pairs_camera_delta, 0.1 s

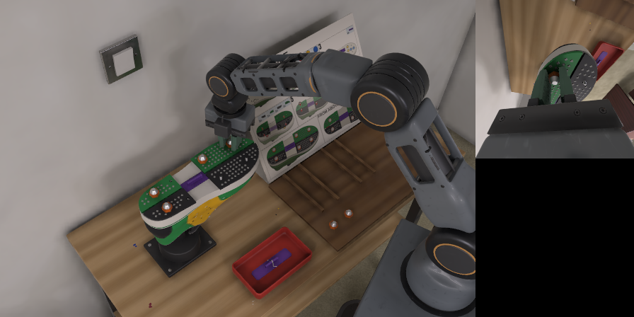R -16 -42 1194, 1 64 77, 91 31 -26, 18. Camera 1118, -1 -64 -77

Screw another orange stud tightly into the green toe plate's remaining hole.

position x=-1 y=+1 z=+2 rotation rx=+0.3 ry=+17.9 rz=+21.5 grip=-18
